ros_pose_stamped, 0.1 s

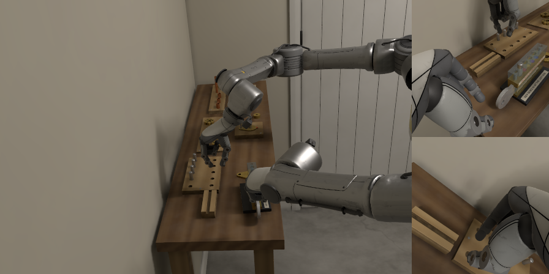R 712 -25 117, -1 0 -100, 100 4 -1, 8, tips 16 33 134, 16 68 136, 7 47 80, -11 43 71. L 558 189 137, -16 -38 -91, -92 39 0, 12, tips 15 -31 134, 16 -71 136, 7 -47 80, -11 -44 71. Base. Camera 579 1118 810, 12 -88 -46, -99 -8 -10
right_pose: {position: {x: 0.7118, y: -0.0250, z: 0.1174}, orientation: {x: -0.692, y: -0.722, z: 0.005, w: 0.002}}
right_gripper: {position: 0.0084}
right_thumb: {thumb_x: 0.0156, thumb_y: 0.0329, thumb_z: 0.1344}
right_index: {index_x: 0.0163, index_y: 0.0683, index_z: 0.1356}
right_middle: {middle_x: 0.0071, middle_y: 0.0466, middle_z: 0.0801}
right_ring: {ring_x: -0.0106, ring_y: 0.0433, ring_z: 0.0711}
left_pose: {position: {x: 0.5581, y: 0.1892, z: 0.1372}, orientation: {x: 0.539, y: -0.816, z: 0.118, w: 0.175}}
left_gripper: {position: 0.0120}
left_thumb: {thumb_x: 0.0153, thumb_y: -0.0307, thumb_z: 0.1340}
left_index: {index_x: 0.0164, index_y: -0.0708, index_z: 0.1355}
left_middle: {middle_x: 0.0071, middle_y: -0.0470, middle_z: 0.0798}
left_ring: {ring_x: -0.0110, ring_y: -0.0439, ring_z: 0.0709}
base: {forward: 0.0000, left: 0.0000, turn_left: 0.000}

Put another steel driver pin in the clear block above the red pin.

right_pose: {position: {x: 0.7587, y: -0.0567, z: 0.1075}, orientation: {x: -0.702, y: -0.713, z: 0.003, w: -0.001}}
right_gripper: {position: 0.0080}
right_thumb: {thumb_x: 0.0153, thumb_y: 0.0330, thumb_z: 0.1343}
right_index: {index_x: 0.0166, index_y: 0.0685, index_z: 0.1349}
right_middle: {middle_x: 0.0071, middle_y: 0.0467, middle_z: 0.0803}
right_ring: {ring_x: -0.0106, ring_y: 0.0432, ring_z: 0.0708}
left_pose: {position: {x: 0.5578, y: 0.1890, z: 0.1365}, orientation: {x: 0.539, y: -0.816, z: 0.118, w: 0.175}}
left_gripper: {position: 0.0117}
left_thumb: {thumb_x: 0.0153, thumb_y: -0.0305, thumb_z: 0.1342}
left_index: {index_x: 0.0159, index_y: -0.0703, index_z: 0.1346}
left_middle: {middle_x: 0.0071, middle_y: -0.0471, middle_z: 0.0797}
left_ring: {ring_x: -0.0110, ring_y: -0.0440, ring_z: 0.0705}
